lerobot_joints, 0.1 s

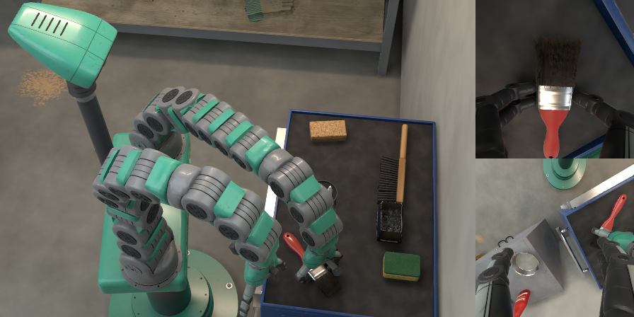R joints 26 1 7 19 -14 33 -83, 376 -461 1185, 0 0 -100, 59 81 0, 126, tips 0 -75 146, 12 74 147, -12 74 147. L joints -33 19 -10 6 11 32 84, 528 -322 966, 0 0 -100, -83 -55 0, 50, tips 0 34 135, 12 -33 136, -12 -34 136. Camera 387 -1143 2661, -3 58 -81, 100 -2 -5
{"right_j1.pos": 25.9, "right_j2.pos": 0.6, "right_j3.pos": 6.8, "right_j4.pos": 19.4, "right_j5.pos": -13.9, "right_j6.pos": 33.4, "right_j7.pos": -82.8, "right_grip.pos": 100, "right_thumb_x.pos": 0.0, "right_thumb_y.pos": -74.9, "right_thumb_z.pos": 145.6, "right_index_x.pos": 11.5, "right_index_y.pos": 73.6, "right_index_z.pos": 146.7, "right_middle_x.pos": -11.5, "right_middle_y.pos": 73.7, "right_middle_z.pos": 146.7, "left_j1.pos": -33.1, "left_j2.pos": 18.7, "left_j3.pos": -9.7, "left_j4.pos": 6.4, "left_j5.pos": 10.9, "left_j6.pos": 32.2, "left_j7.pos": 84.1, "left_grip.pos": 40, "left_thumb_x.pos": 0.0, "left_thumb_y.pos": 34.0, "left_thumb_z.pos": 134.5, "left_index_x.pos": 11.5, "left_index_y.pos": -33.5, "left_index_z.pos": 135.7, "left_middle_x.pos": -11.5, "left_middle_y.pos": -33.5, "left_middle_z.pos": 135.7}

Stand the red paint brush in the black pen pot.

{"right_j1.pos": 25.9, "right_j2.pos": 0.6, "right_j3.pos": 6.8, "right_j4.pos": 19.4, "right_j5.pos": -13.9, "right_j6.pos": 33.4, "right_j7.pos": -82.8, "right_grip.pos": 100, "right_thumb_x.pos": 0.0, "right_thumb_y.pos": -74.9, "right_thumb_z.pos": 145.6, "right_index_x.pos": 11.5, "right_index_y.pos": 73.6, "right_index_z.pos": 146.8, "right_middle_x.pos": -11.5, "right_middle_y.pos": 73.6, "right_middle_z.pos": 146.8, "left_j1.pos": -33.2, "left_j2.pos": 18.7, "left_j3.pos": -9.7, "left_j4.pos": 6.6, "left_j5.pos": 10.9, "left_j6.pos": 32.0, "left_j7.pos": 84.1, "left_grip.pos": 38, "left_thumb_x.pos": 0.0, "left_thumb_y.pos": 33.0, "left_thumb_z.pos": 130.0, "left_index_x.pos": 11.5, "left_index_y.pos": -31.0, "left_index_z.pos": 130.7, "left_middle_x.pos": -11.5, "left_middle_y.pos": -31.1, "left_middle_z.pos": 130.7}
